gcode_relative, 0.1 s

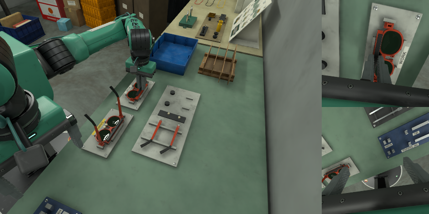R 524 -29 1019, 0 0 -100, 0 -100 0, 110. L 364 417 831, 0 0 -100, -96 -27 0, 7. Base. Camera 768 -49 1343, -38 58 -72, 81 58 5

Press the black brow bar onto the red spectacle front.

T2 G91 G1 X0.0 Y0.0 Z0.0 A0.0 B0.0 C0.0 S0.0
